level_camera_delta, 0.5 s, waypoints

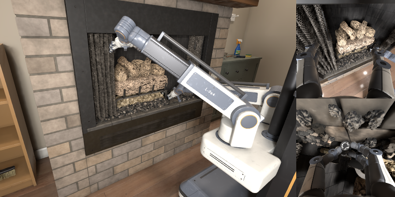R 226 526 1367, -15 60 78, -89 26 -37, 16, tips 0 -17 145, 12 18 146, -12 13 145. L -119 89 912, -13 40 91, 99 -1 14, 126, tips 0 75 145, 12 -74 147, -12 -74 147. Camera 1104, 1 37 93, 100 -3 0

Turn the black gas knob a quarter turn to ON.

R501496499489500518504t500498500i500501500m500502500 L500500500
